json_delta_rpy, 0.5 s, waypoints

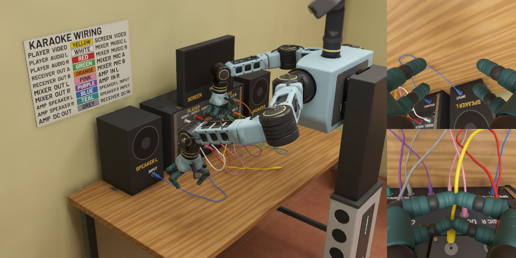R 523 36 209, 5 0 -100, 1 100 0, 0, tips 19 -1 109, 19 10 108, -19 7 108, -19 -6 109. L 290 485 193, 26 -15 -95, 50 86 0, 58, tips 19 37 119, 19 -37 119, -19 -37 119, -19 37 119. Base. Camera -654 1480 1015, 61 -67 -41, -74 -67 -1

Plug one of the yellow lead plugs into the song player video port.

{"right": {"position": {"x": 12.2, "y": -3.4, "z": -0.5}, "rotation": {"roll": 0.2, "pitch": -0.3, "yaw": 3.5}, "thumb": {"thumb_x": 0.0, "thumb_y": 5.2, "thumb_z": -5.0}, "index": {"index_x": 0.0, "index_y": -7.9, "index_z": -5.7}, "middle": {"middle_x": 0.0, "middle_y": -8.3, "middle_z": -6.3}, "ring": {"ring_x": 0.0, "ring_y": 8.3, "ring_z": -6.5}}, "left": {"position": {"x": -0.8, "y": 0.0, "z": 0.2}, "thumb": {"thumb_x": 0.0, "thumb_y": 0.3, "thumb_z": 0.0}, "index": {"index_x": 0.0, "index_y": -0.2, "index_z": -0.1}, "middle": {"middle_x": 0.0, "middle_y": -0.5, "middle_z": -0.3}, "ring": {"ring_x": 0.0, "ring_y": 0.6, "ring_z": -0.1}}, "base": {"forward": 0.3, "left": -0.4, "turn_left": 0.0}}
